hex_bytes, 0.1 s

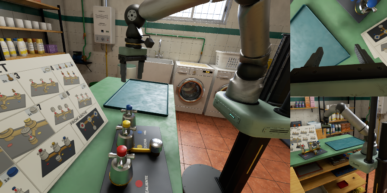R -42 156 562, 0 100 0, -68 0 -73, 80. Base. Camera 1210, 3 39 92, 100 -8 0

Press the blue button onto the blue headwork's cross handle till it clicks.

71972B7BD80180387344C800800800
